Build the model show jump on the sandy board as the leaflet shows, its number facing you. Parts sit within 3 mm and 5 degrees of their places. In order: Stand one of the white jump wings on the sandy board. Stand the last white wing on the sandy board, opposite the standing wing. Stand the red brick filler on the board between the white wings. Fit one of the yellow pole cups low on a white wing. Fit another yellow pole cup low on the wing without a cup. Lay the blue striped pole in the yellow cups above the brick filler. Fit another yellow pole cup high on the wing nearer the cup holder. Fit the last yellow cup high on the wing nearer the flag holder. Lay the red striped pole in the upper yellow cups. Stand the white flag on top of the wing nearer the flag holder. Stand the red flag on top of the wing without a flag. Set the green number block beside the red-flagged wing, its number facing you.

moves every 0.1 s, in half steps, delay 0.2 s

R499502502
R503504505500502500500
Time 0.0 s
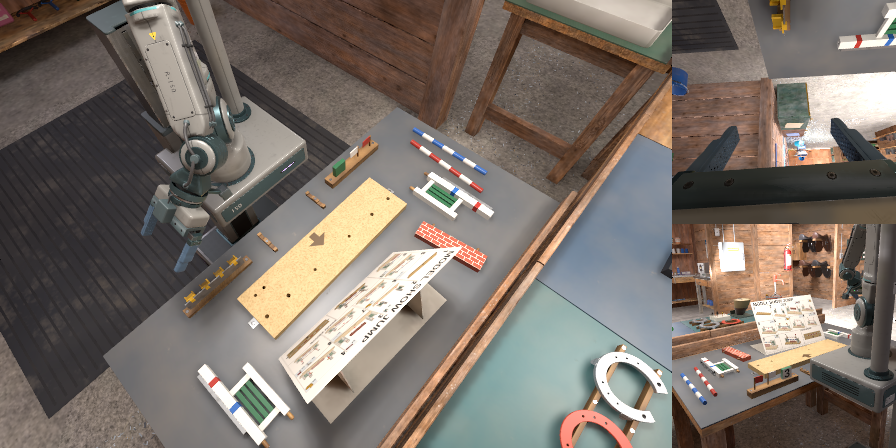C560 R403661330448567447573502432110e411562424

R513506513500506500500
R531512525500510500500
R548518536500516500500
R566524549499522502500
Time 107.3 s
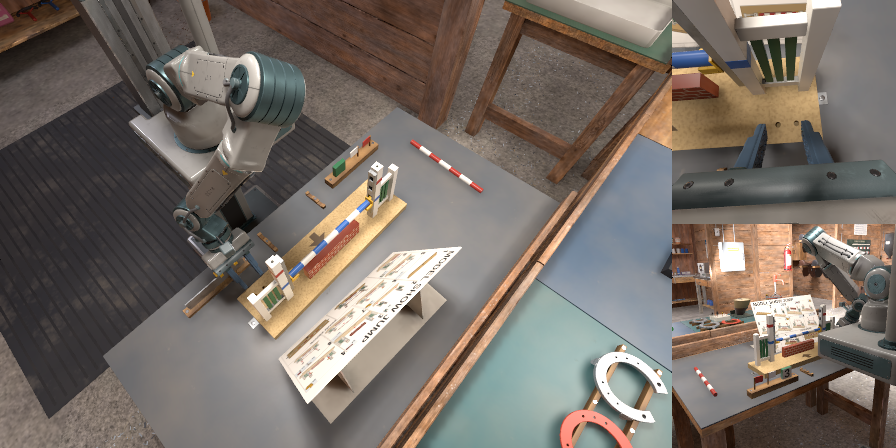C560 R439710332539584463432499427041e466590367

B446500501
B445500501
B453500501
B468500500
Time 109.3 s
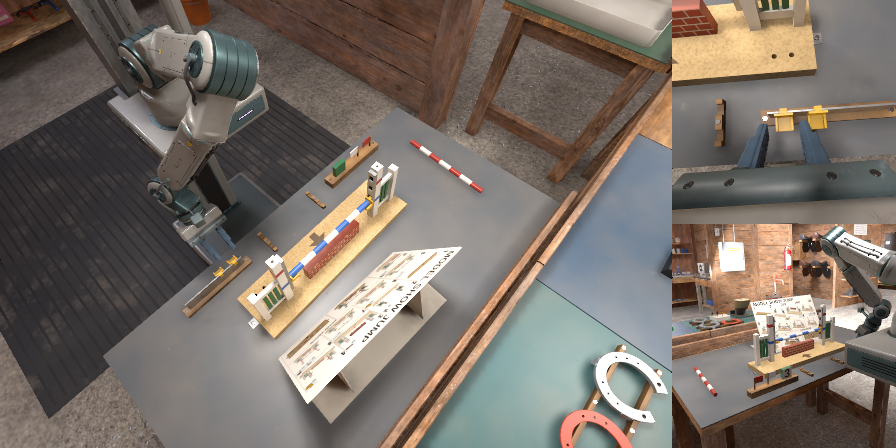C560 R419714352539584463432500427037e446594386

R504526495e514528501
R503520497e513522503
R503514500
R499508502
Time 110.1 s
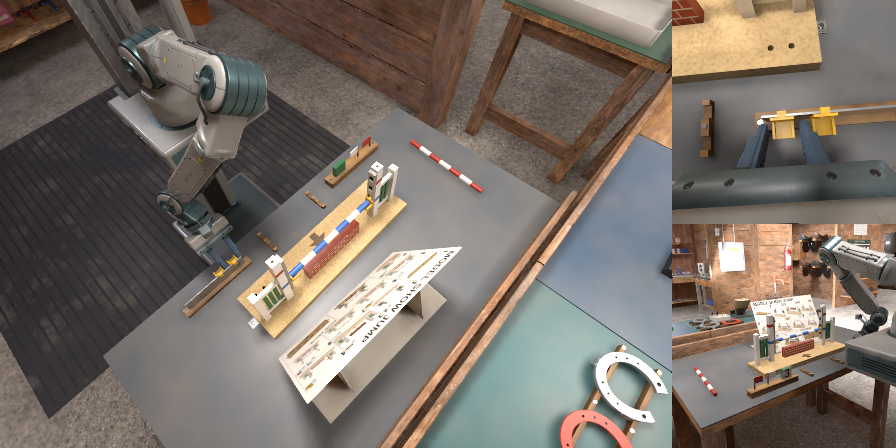C560 R420722350539585464431500427037e447602384

hold
R500502503
hold
hold
R499500502
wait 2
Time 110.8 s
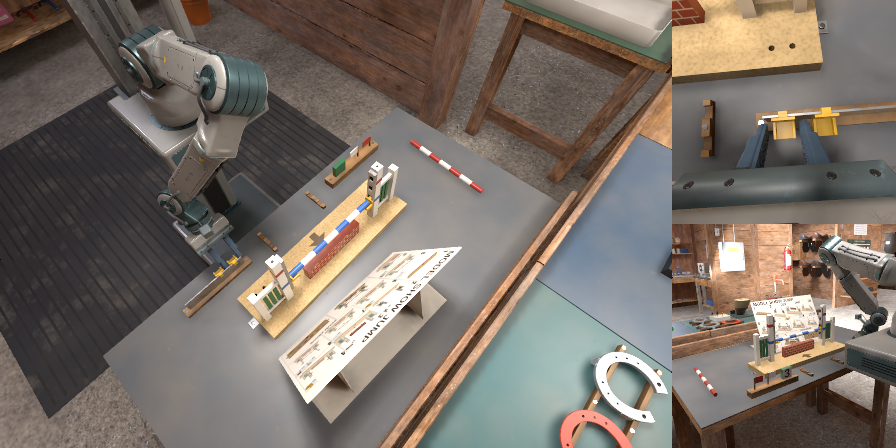C560 R421722350539585464431500427037e448602384

R497502500500500500464
hold
hold
hold
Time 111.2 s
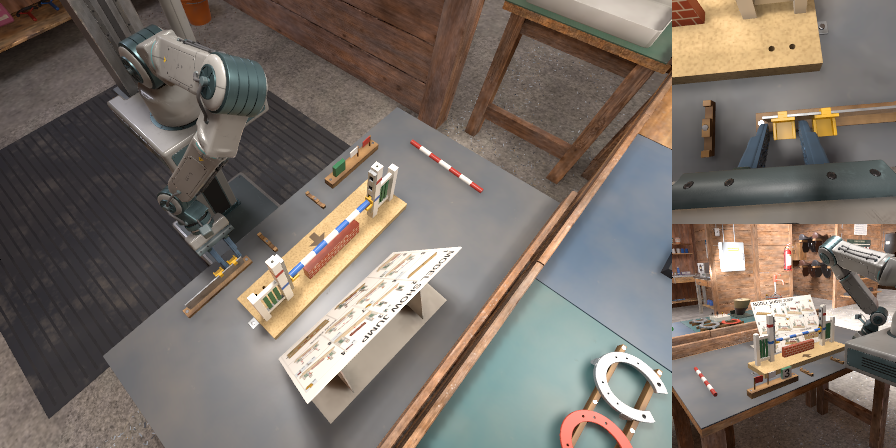C560 R421721350539585464431500427035e448601384

R499498502
R499494502
R497486503
R499476504
R502464504500504500500
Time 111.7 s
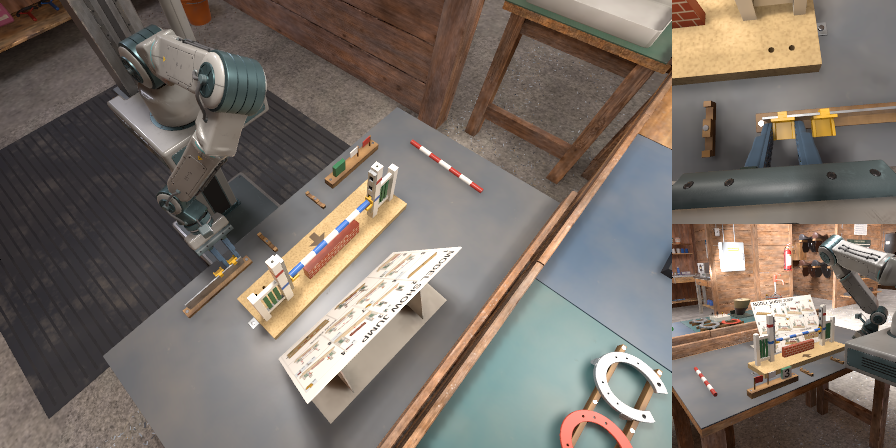C560 R421720350539585464431500427025e447601385

R509454505500510500500
R517446504500516500500e507432552
R527440504500524500500e508422569
R536438503500532500500e504416581
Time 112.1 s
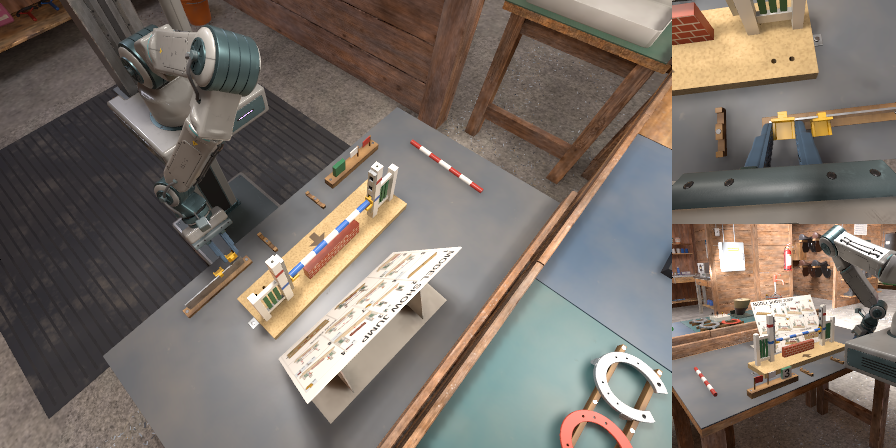C560 R421714351538585463429500429025e446592388

R540440499500536500500e497416586
R543442494502538501500e491426583
R544446490502538501500e485434575
R546450488500538500500
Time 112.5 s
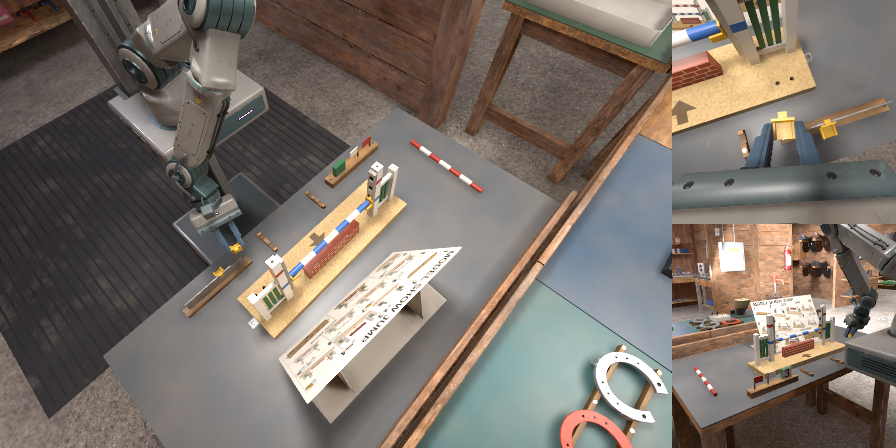C560 R429700351528585455415501448025e446576403

R544456487500538500500
R544458487500538500500
R543462486500538500500
R543464489499538502500
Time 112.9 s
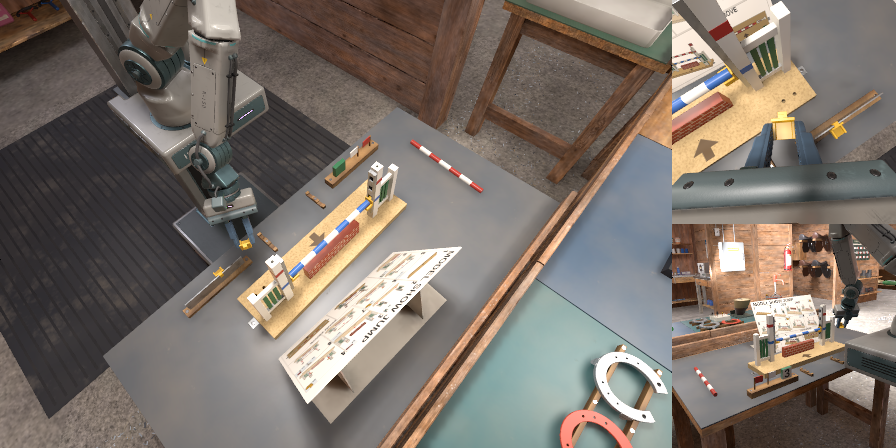C560 R439690348515586450404501473025e443563418

R542468490499538502500
R542470493500538500500
R542474493500538500500
R542478493500538500500
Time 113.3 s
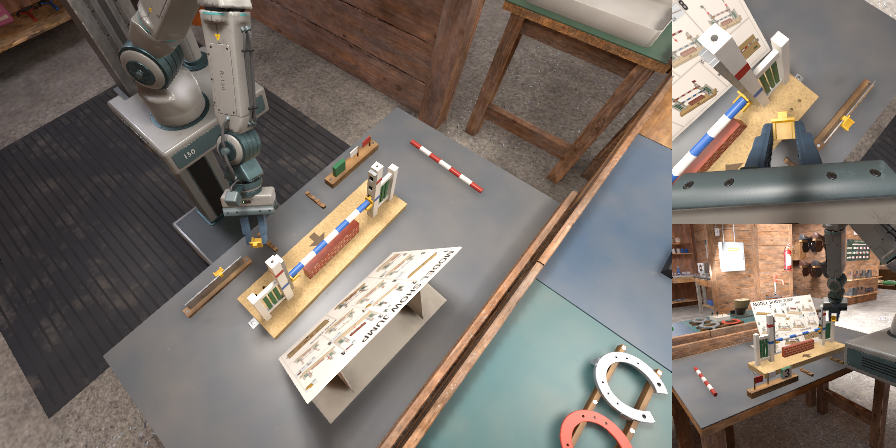C560 R447683346503586448400501496025e442559427

R542482493500538500500
R542486493500538500500
R540488492500538500500
R540492492500538500500
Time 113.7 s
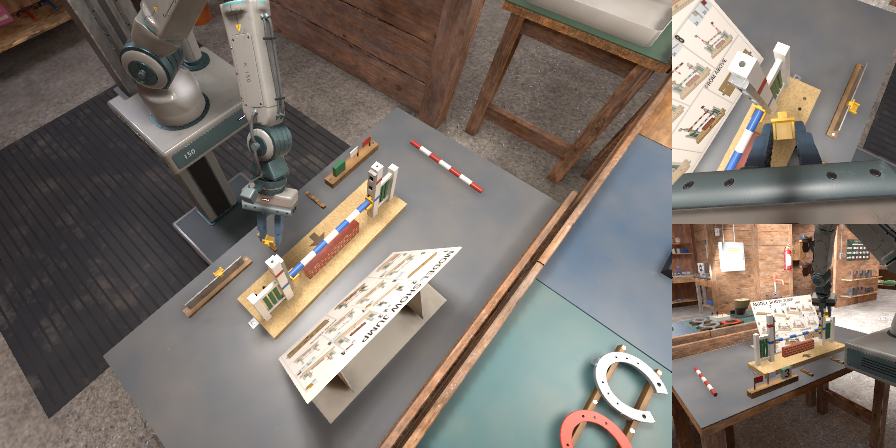C560 R457678344488586451403501526025e445560431

R540494489500538500500e537546476
R537498486500538500500
R532502483500536500500
R522506482500530500500
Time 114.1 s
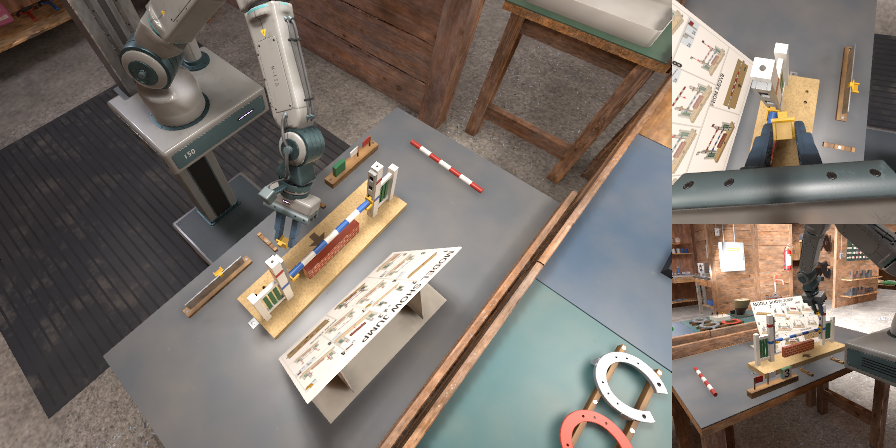C560 R466676342475586456414501551025e451566431

R512510482501522498500
R503510484501514498500
R494510488
R494508492500502500500
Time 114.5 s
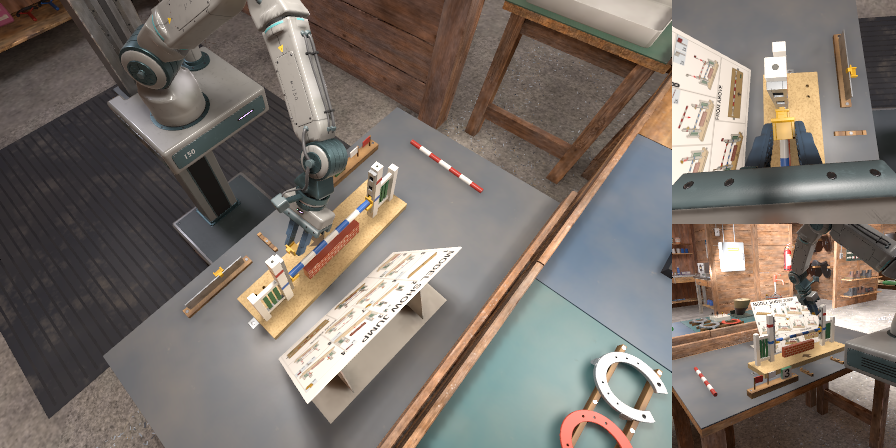C560 R470677339468587462425501566025e456574427

hold
hold
hold
R494500498497500500500
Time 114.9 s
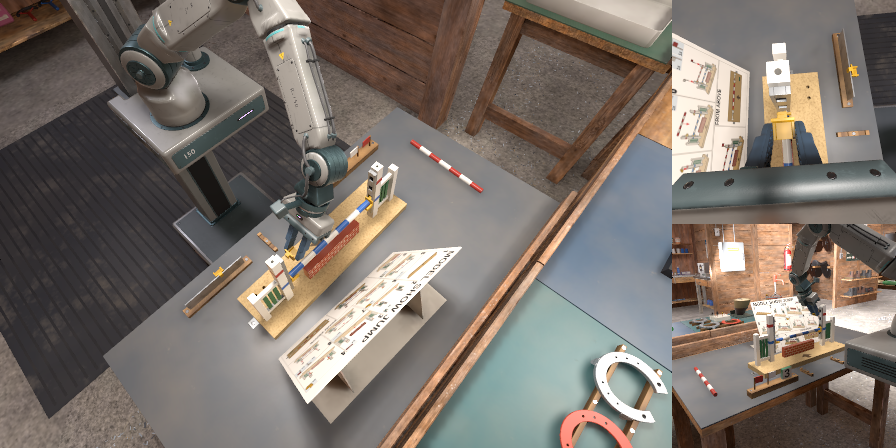C560 R470679337467587464427500568025e457575425

R491500495
R488500490497500503500
R485498487
R485500487
R485500490
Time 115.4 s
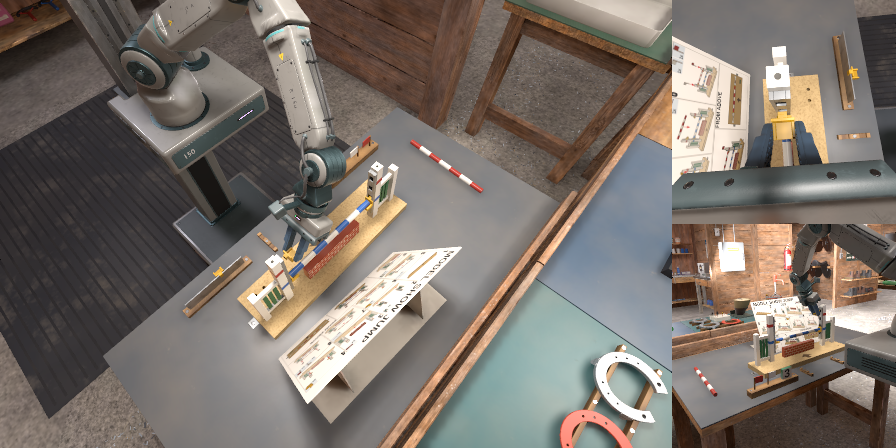C560 R469678335466586462427501568025e457576425

R488502493
R491506495
R494512498
R497516500
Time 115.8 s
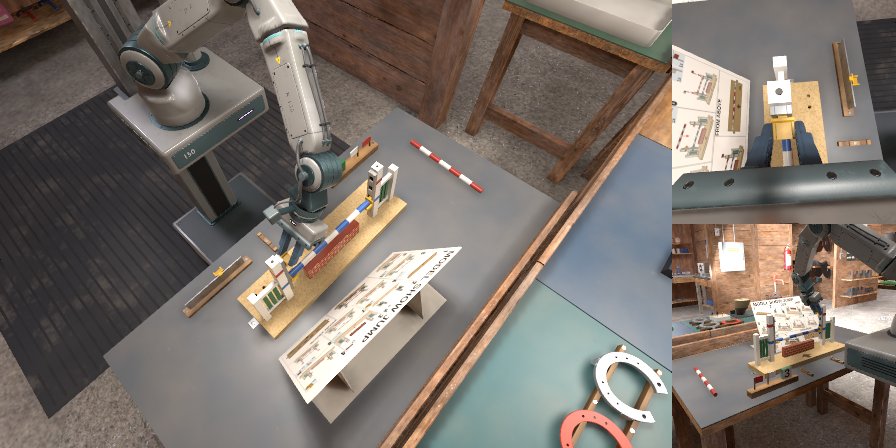C560 R466678333465586462427500568025e456576423

R500514503
R499510504
hold
hold
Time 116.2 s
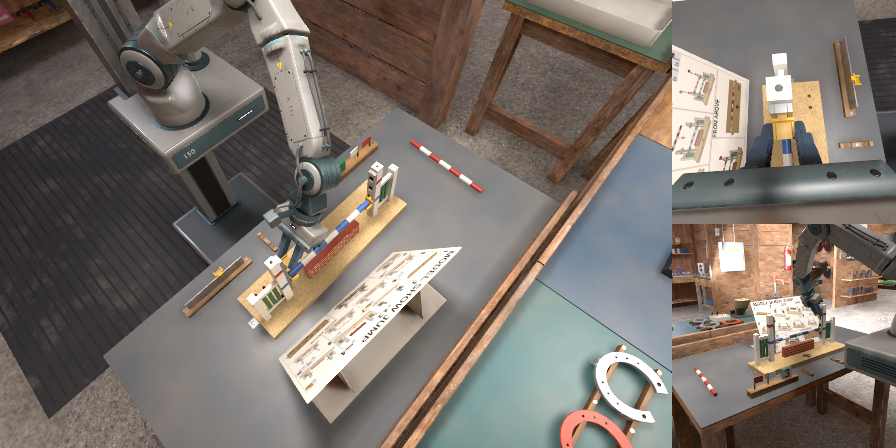C560 R466681332465586462427500568025e457577422

hold
R499500502500500500519
hold
hold
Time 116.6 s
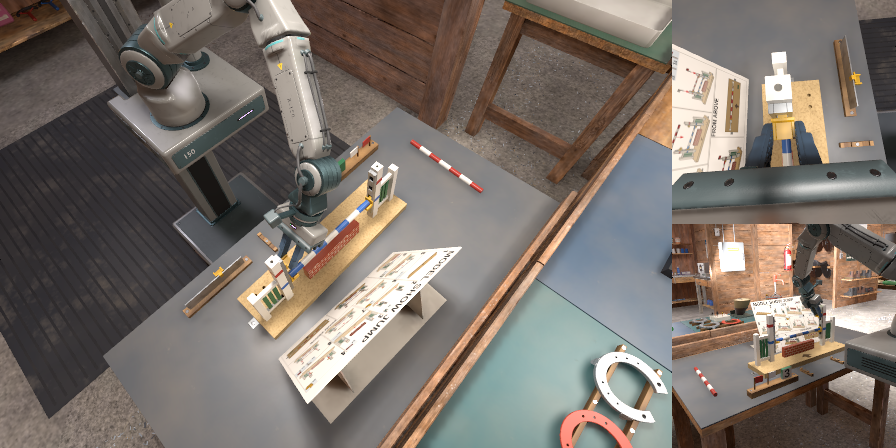C560 R466681333465586462427500568025e457578422

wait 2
R502496504
R504492508
R507484513
R508478519500498500500
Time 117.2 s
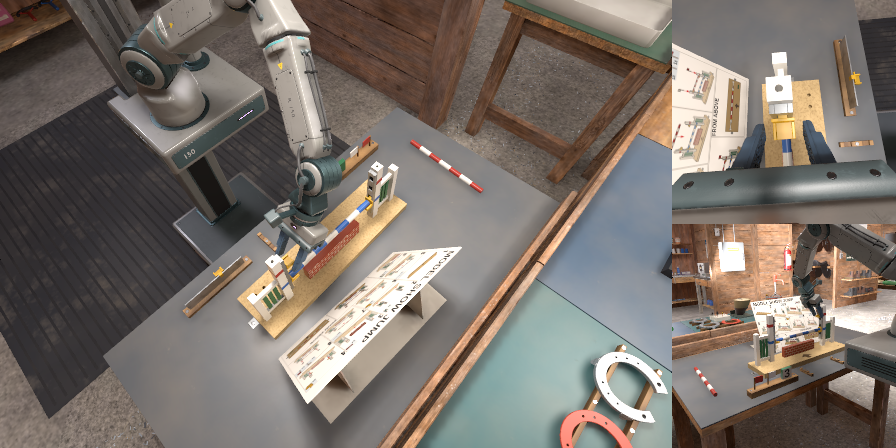C560 R467681333465586462427500568044e457578422

R503478525500492500500
R491482526498486499500
R476490527497476500500
R464496525499470502500
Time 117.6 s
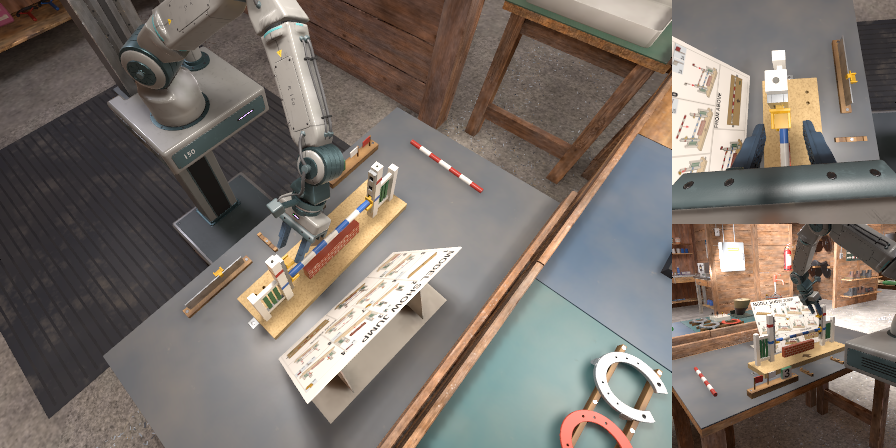C560 R468677337467586461424500565044e456575426

R455504523499464502500
R455508517500462500500
R454516512500462500500
R457522506500462500500
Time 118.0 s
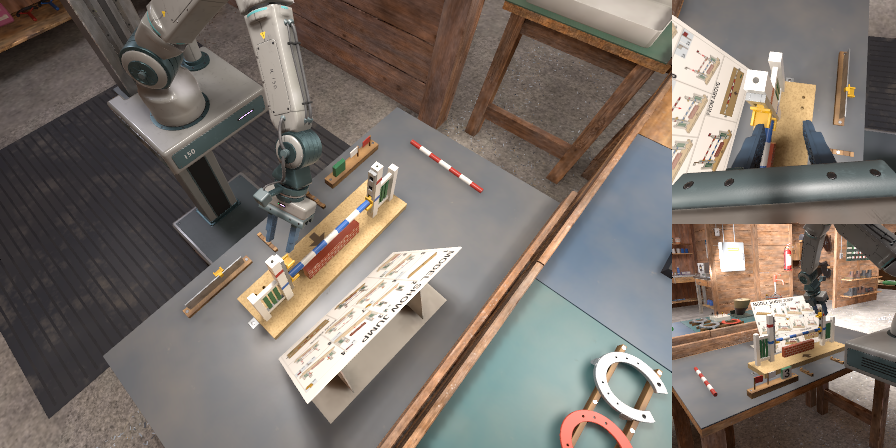C560 R462676341474585455414501551044e451567431

R456528500500462500500
R454532496500462500500
R450536495500462500500
R448538497500462500500
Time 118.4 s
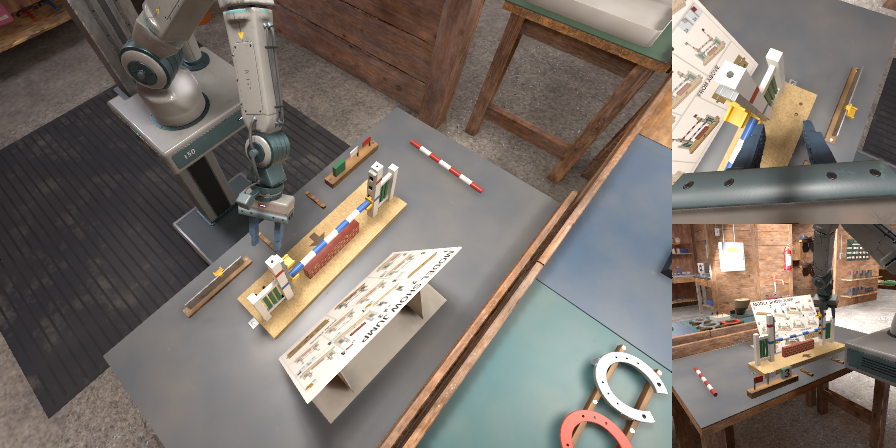C560 R452681342489585449403501522044e447563430

R446536500500462500500
R443536503500462500500
R441534506498462499500
R441534509498462499500e503532443
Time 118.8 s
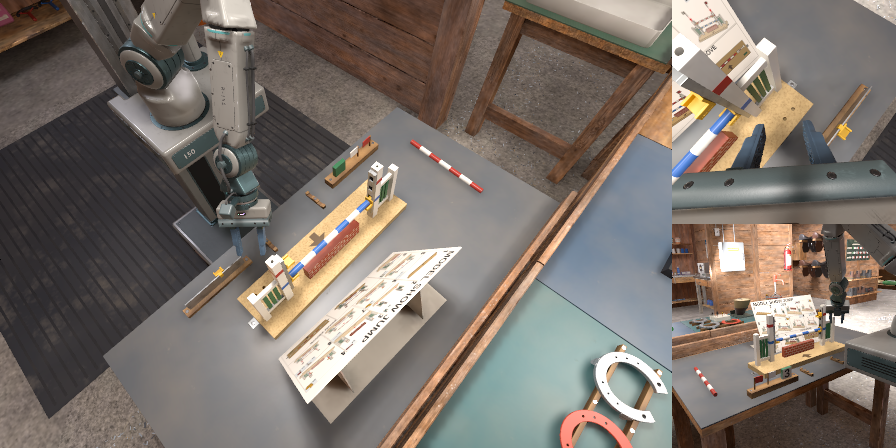C560 R442688341502585447400500496044e445563422

R441534509500462500500e504536439
R443534510500462500500e499540432
R441534509501462498500e495544427
R441532512501462498500e491548426
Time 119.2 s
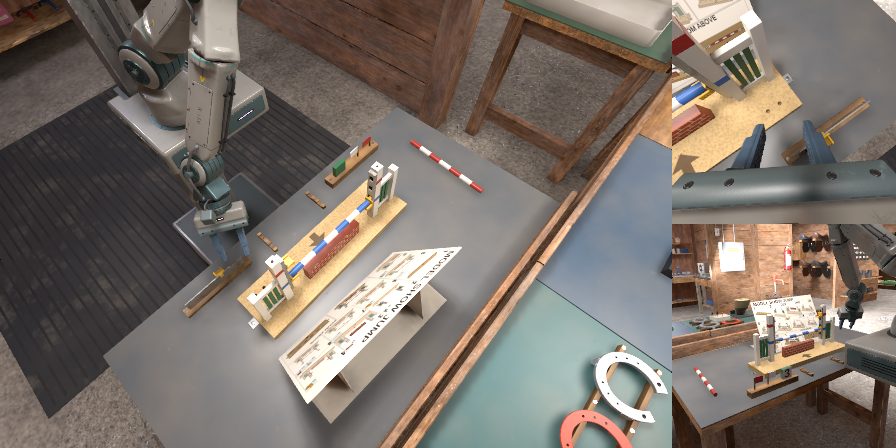C560 R430695342516584449405500469044e444568411

R443532510500462500500e485550426
R444532511498462499500e483552426
R446534510500464500500e482556431
R451534509500468500500
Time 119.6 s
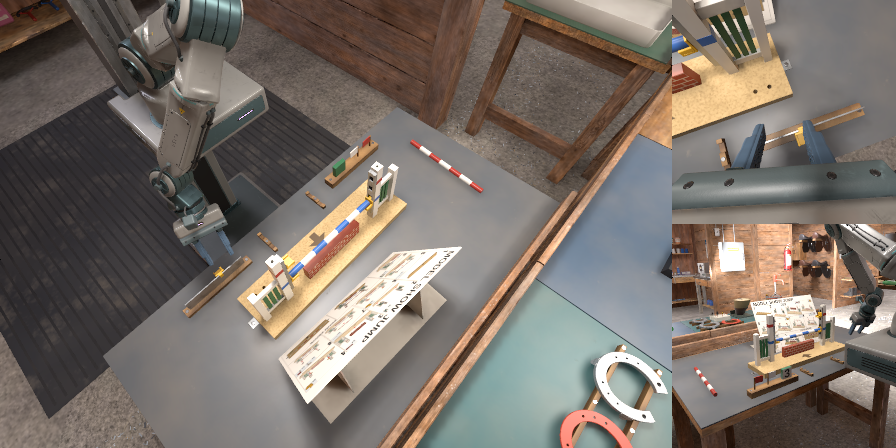C560 R420700343528584454415500448044e442576397

R465534505500476500500
R477532502500482500500
R489526501
R497520500500496500500
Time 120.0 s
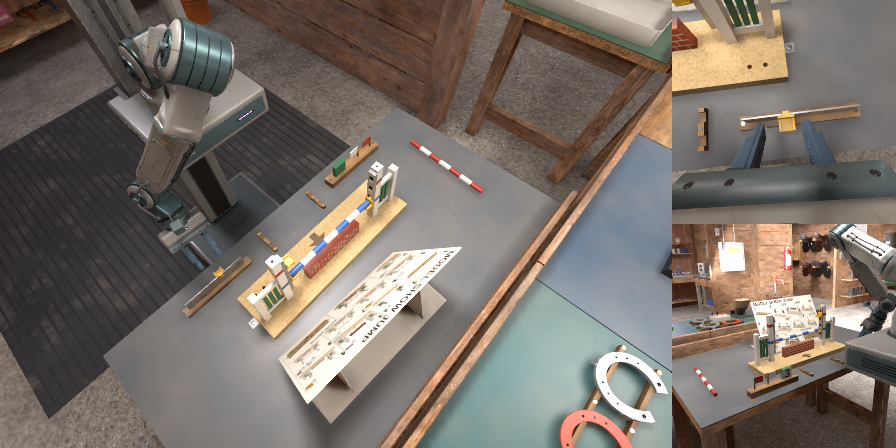C560 R411708344538584462430499429044e438587383

R500512500
hold
hold
hold
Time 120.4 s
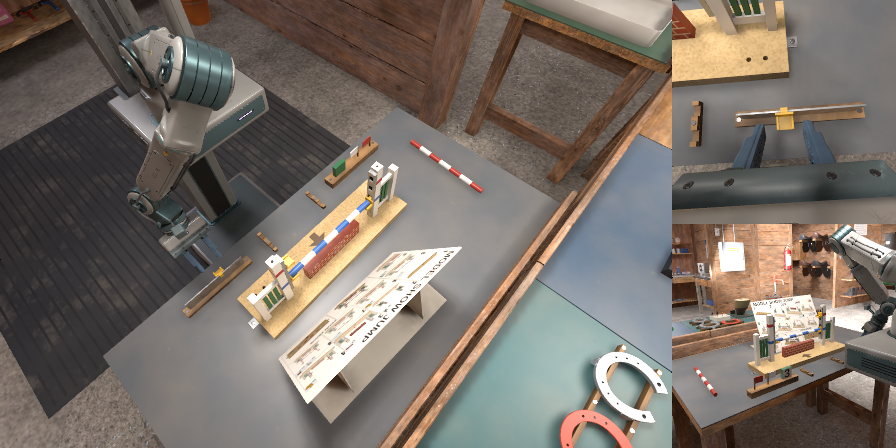C560 R410711344539584463432499427044e437591380

R500506500500500500492
R501512498
R501522496
R502528494501502498500
R504532495e515532494
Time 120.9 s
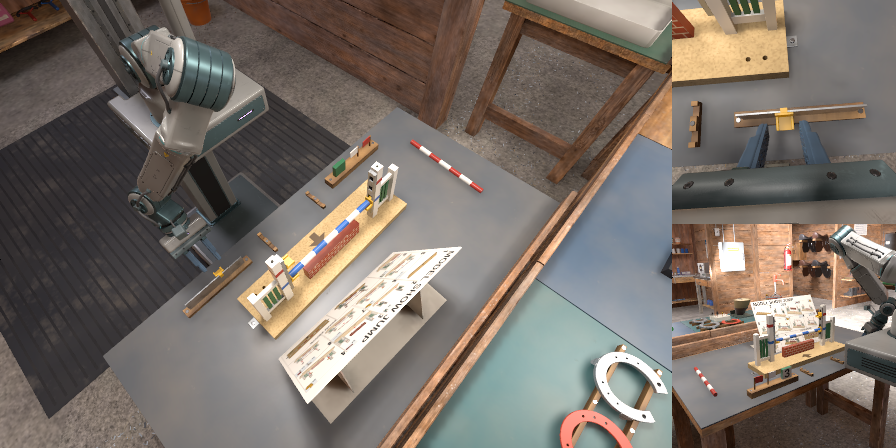C560 R410712344539584463432499427036e437592379

R505530497
R505528497
R504524495
R501518498
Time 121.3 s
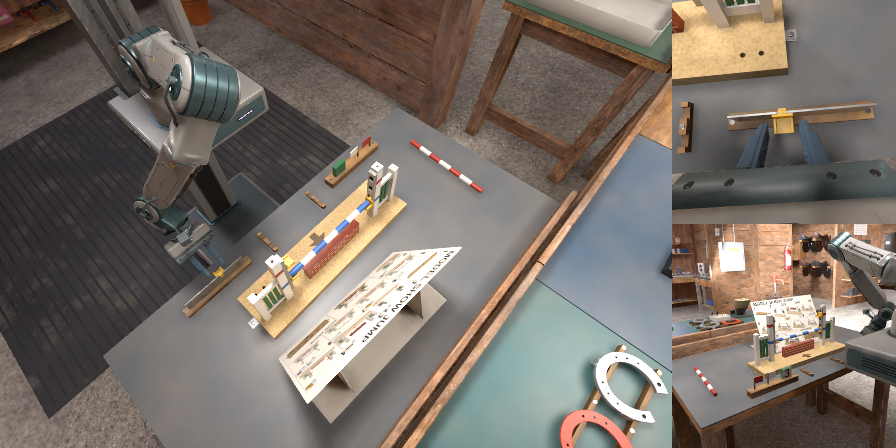C560 R411717343539584463431500427036e438598377

R501512498
hold
hold
hold
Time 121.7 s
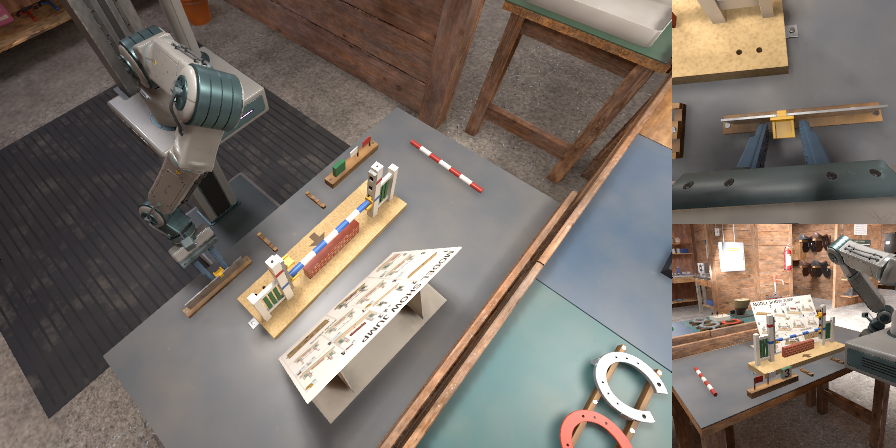C560 R412721342539584463431500427036e439601376

R497502503502500501464
hold
R499502502
hold
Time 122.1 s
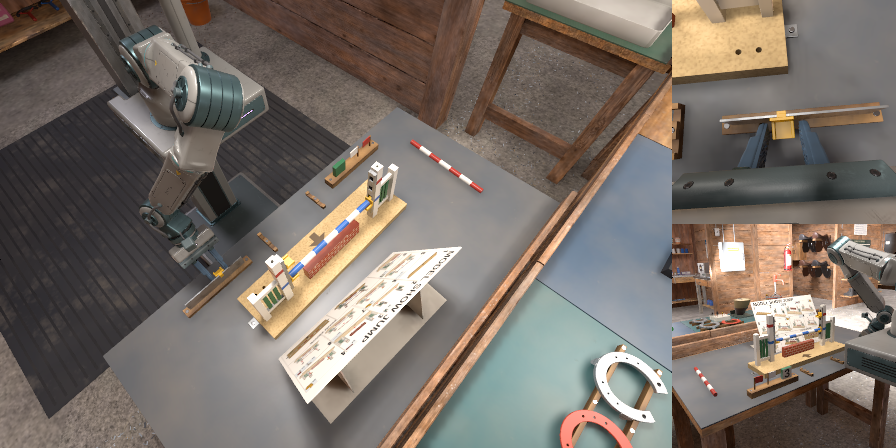C560 R412721342539585463431500427025e439601376

R499498502
R499494502
R499486502
R500476503
R507468504498496499500
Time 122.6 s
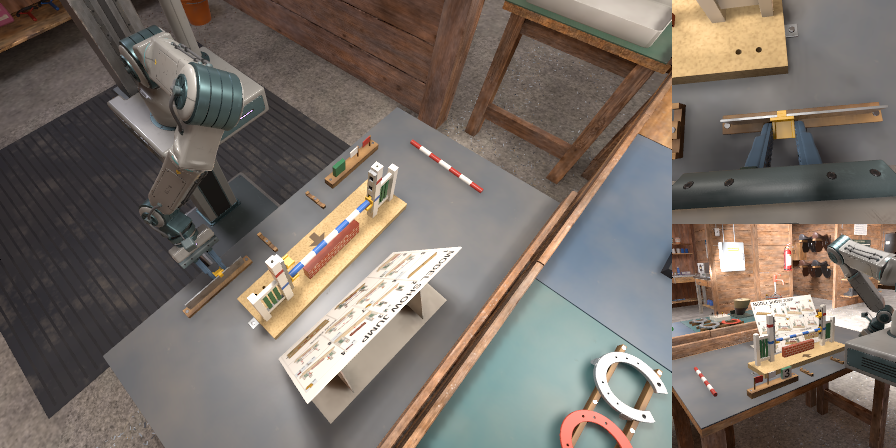C560 R412721342539585464431500427025e439600377

R519464508498490499500e516466528
R538462513498482499500
R555464521499474502500
R567466526499468502500
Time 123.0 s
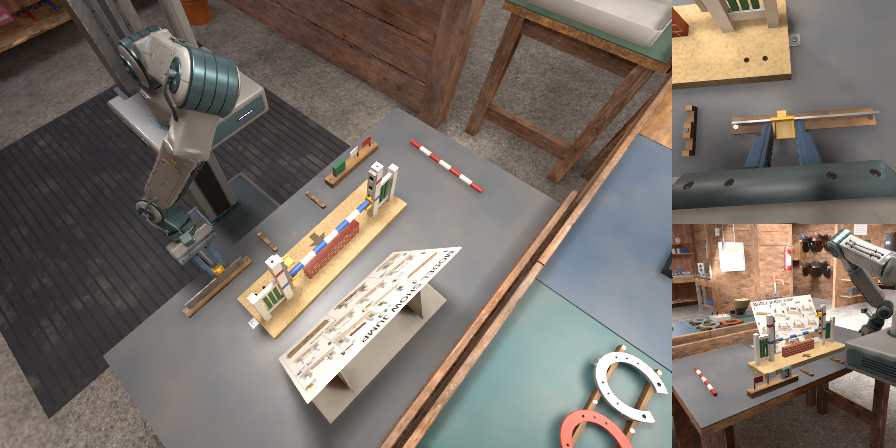C560 R414715342540585464433500426025e439594380

R577468529500464500500e527464553
R581470530500462500500e527468553
R583470531500460500500e524470553
R580470532500460500500e519472549
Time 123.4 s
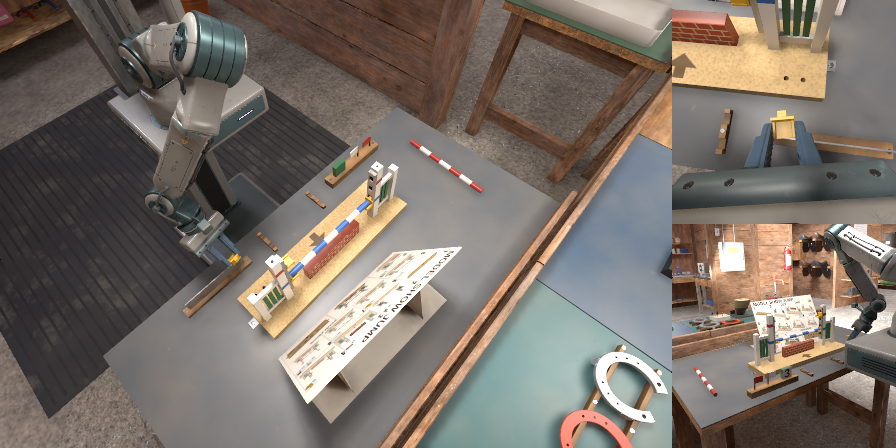C560 R427707347546585473450499413025e443586389

R578470530500462500500
R580470532500462500500
R581468530500462500500
R580468532500462500500e514484543
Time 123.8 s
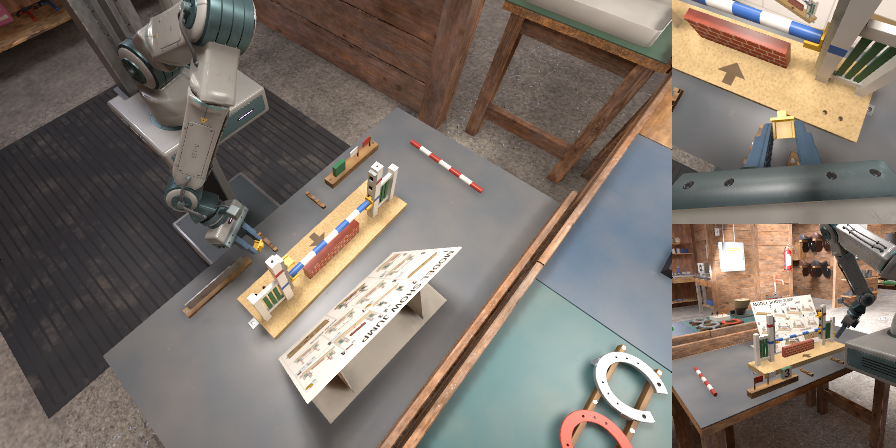C560 R444701353551585486475499403025e446578400

R580470532500462500500
R579470533500460500500
R578470530500460500500
R578468530500462500500
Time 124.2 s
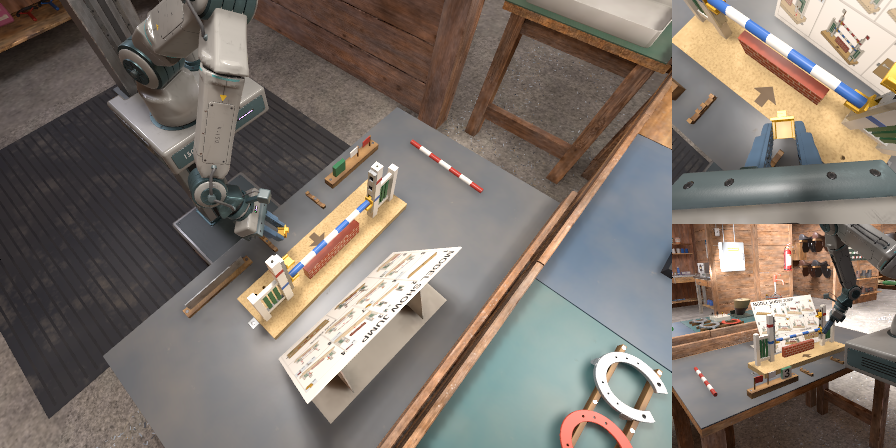C560 R459695359552585498499499400025e448573409

R577470532500462500500e520508529
R577470532500462500500
R577470532500462500500
R578468530500462500500
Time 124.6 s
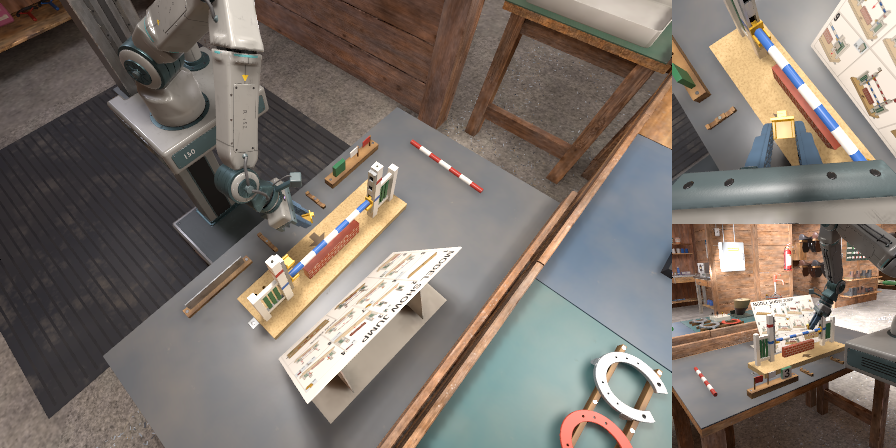C560 R477688366550586514529499404025e449570416

R577468529500462500500
R576472531500462500500
R573476531500466500500
R566482530500470500500
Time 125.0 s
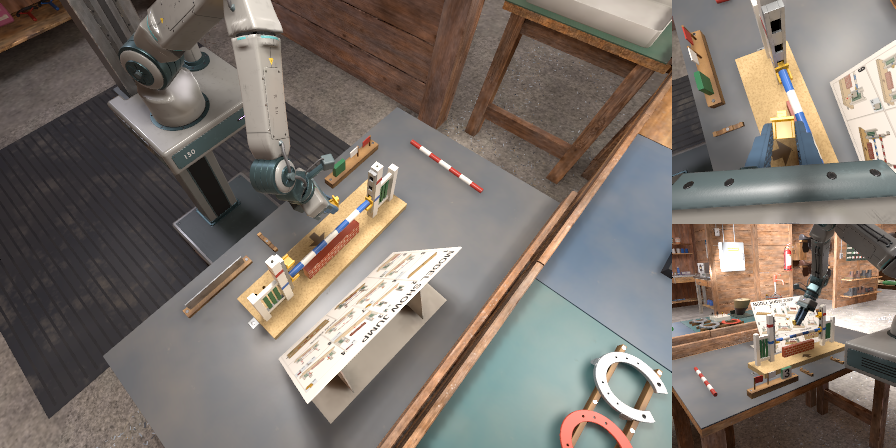C560 R493681372544586527554499416025e451571421

R554490529500478500500
R538498523498486499500
R523504516498492499500
R510506510
